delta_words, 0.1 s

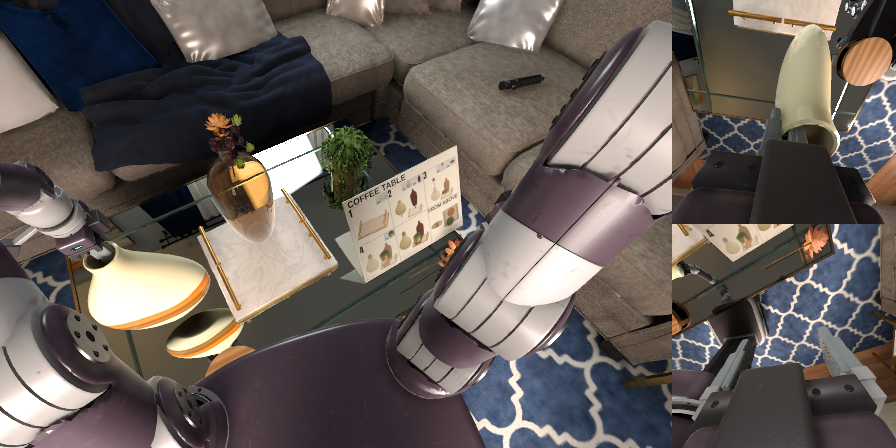R 313 549 301, 0 100 0, 95 0 30, 94. L -472 600 309, -1 100 4, 48 4 -87, 12. Base. Camera 979, 0 85 53, 100 0 0

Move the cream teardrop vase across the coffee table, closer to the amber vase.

R right 1 tipaway 0 L left 41 down 23 away 12 tipleft 1 close 12 B500500500
